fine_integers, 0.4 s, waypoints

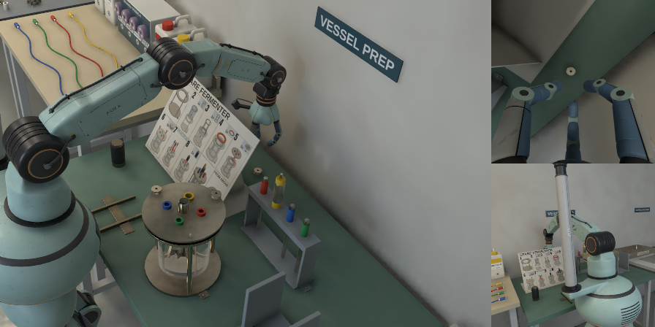R 672 43 915, 1 1 -100, 97 23 1, 39, tips 0 -27 147, 24 13 147, -24 14 146. Base. Camera -228 -1088 2036, 46 61 -65, 84 -54 8
67227,4265,91531,19468,24651,238,3874,0,-2723,14692,2376,1340,14654,-2377,1404,14650,0,0,0

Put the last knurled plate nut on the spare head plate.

67214,3806,81658,19355,24791,174,3914,0,-2722,14697,2388,1340,14665,-2388,1401,14645,-5,10,0
